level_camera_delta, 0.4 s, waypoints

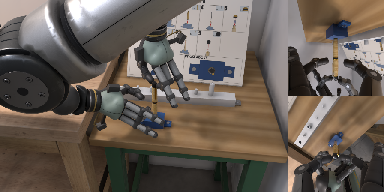R 13 439 616, 0 100 1, 62 1 -79, 17, tips 0 -18 129, 23 97 134, 0 16 131, -23 100 131. L -11 497 610, 86 37 35, -34 -9 94, 35, tips 0 27 129, 23 -101 131, 0 -25 131, -23 -101 131. Base. Camera 1405, -2 61 79, 100 4 0

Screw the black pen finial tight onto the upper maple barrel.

R500500500500500500509t500495500i500506495m500506500r500502498 L500500500500500500499t500500500i500497497m500500500r500497497 B500500500
